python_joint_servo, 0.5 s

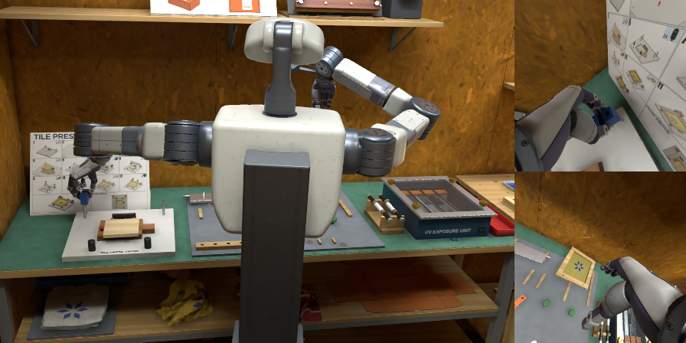R joints 91 33 -67 97 -119 94 -123, 612 -124 405, 0 0 -100, 100 0 0, 96, tips 15 -12 123, 21 106 124, 4 106 125, -13 107 122, -28 104 102. L joints 70 60 -88 56 54 -80 107, 538 660 102, 0 -1 -100, 21 -98 1, 19, tips 16 -28 124, 24 -61 126, 7 -62 125, -10 -43 56, -22 -42 51. Torso joints 821. Base. Camera -1159 2 869, 93 3 -36, 5 -100 4
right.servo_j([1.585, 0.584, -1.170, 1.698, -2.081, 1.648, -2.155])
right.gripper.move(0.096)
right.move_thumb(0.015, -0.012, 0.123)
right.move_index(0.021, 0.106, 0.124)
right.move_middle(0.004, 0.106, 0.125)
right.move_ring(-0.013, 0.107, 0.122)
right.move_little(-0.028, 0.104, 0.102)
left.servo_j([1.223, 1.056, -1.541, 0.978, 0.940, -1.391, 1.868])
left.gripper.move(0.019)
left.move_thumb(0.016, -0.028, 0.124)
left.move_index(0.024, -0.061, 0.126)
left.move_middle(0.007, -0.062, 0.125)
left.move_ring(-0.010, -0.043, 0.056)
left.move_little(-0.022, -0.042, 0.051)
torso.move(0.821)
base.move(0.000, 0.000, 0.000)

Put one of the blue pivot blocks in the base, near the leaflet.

left.servo_j([1.219, 1.050, -1.541, 0.965, 0.936, -1.385, 1.870])
left.gripper.move(0.004)
left.move_thumb(0.019, -0.049, 0.117)
left.move_index(0.022, -0.049, 0.121)
left.move_middle(0.006, -0.053, 0.121)
left.move_ring(-0.010, -0.043, 0.055)
left.move_little(-0.021, -0.042, 0.051)
